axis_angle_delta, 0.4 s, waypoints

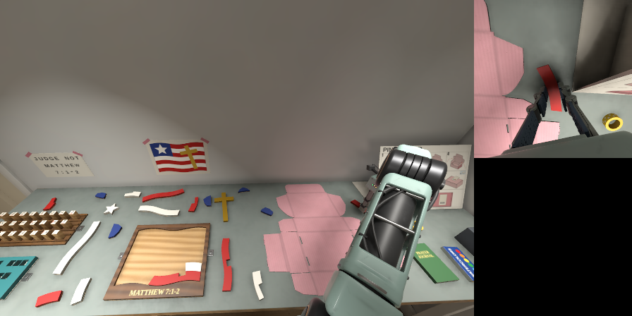R 513 -460 829, 0 0 -100, 35 -94 0, 27. Base. Camera 7 135 1491, 80 0 -60, 0 -100 0

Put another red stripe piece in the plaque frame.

position: -0.4 1.5 3.0; rotation: 0.01 0.00 1.00 1.2; gripper: 1.7
base: 0.0 0.0 0.0
